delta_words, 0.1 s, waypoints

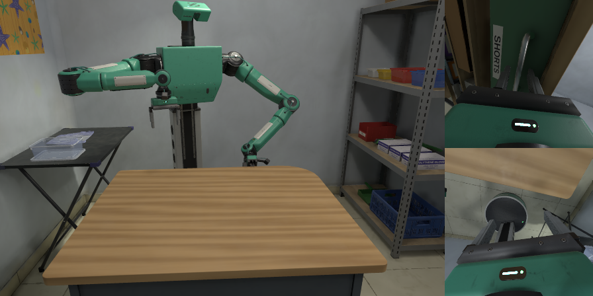R -267 338 1363, -1 100 0, -91 0 -41, 108. L 141 623 1343, 4 40 -92, 2 -92 -40, 38. Base. Camera 1347, -1 32 95, 100 2 0

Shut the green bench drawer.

R right 1 up 1 tipaway 0 L left 1 up 15 away 35 tipaway 0 B500500500
